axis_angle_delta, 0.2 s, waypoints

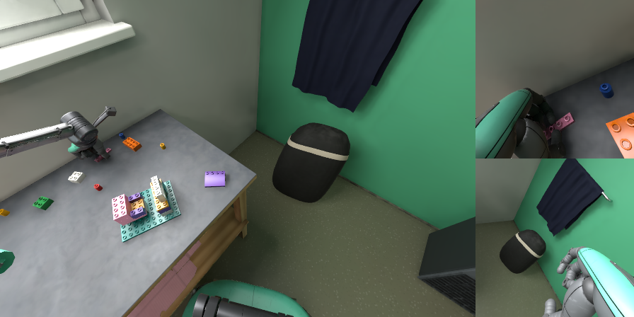R 380 -298 355, 1 0 -100, 100 0 1, 28, tips 16 17 107, 16 76 108, 7 43 74, -10 40 66, -22 40 59. L 481 616 -1, 0 0 -100, -22 -97 0, 3, tips 18 -32 107, 18 -59 109, 6 -43 68, -10 -40 60, -21 -40 55. Base. Head 12 40. Camera 175 18 507, 59 16 -79, 20 -98 -5

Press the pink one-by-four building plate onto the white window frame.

right position: 0.0 0.0 0.0; gripper: 2.8; thumb: -0.1 0.0 0.0; index: 0.0 0.0 0.0; middle: 0.0 0.0 -0.1; ring: 0.0 0.0 0.0; little: 0.0 0.0 0.0
left position: -0.1 0.0 0.3; gripper: 0.0; thumb: 0.0 -0.4 -0.2; index: 0.1 0.6 -0.3; middle: 0.0 0.0 -0.2; ring: 0.0 0.0 -0.2; little: 0.0 0.0 -0.1
base: 0.0 0.0 0.0
